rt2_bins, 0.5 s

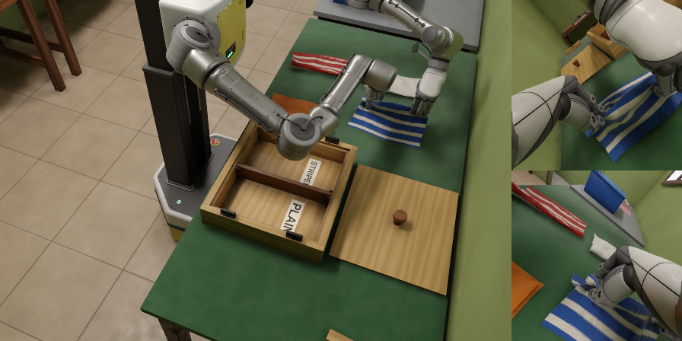R 596 82 53, 0 0 -100, 4 100 0, 0, tips 17 38 133, 24 53 134, 6 51 136, -11 52 132. L 748 73 79, 0 0 -100, 5 100 0, 0, tips 17 -40 136, 26 -52 135, 6 -52 136, -11 -52 131. Base. Camera 622 -1118 1064, -22 59 -77, 93 36 1

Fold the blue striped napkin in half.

0 127 142 146 128 127 132 254 128 128 128 128 128 128 128 128 128 128 128 128 128 146 147 128 128 131 255 128 128 128 128 128 128 128 128 128 128 128 128 128 128 128
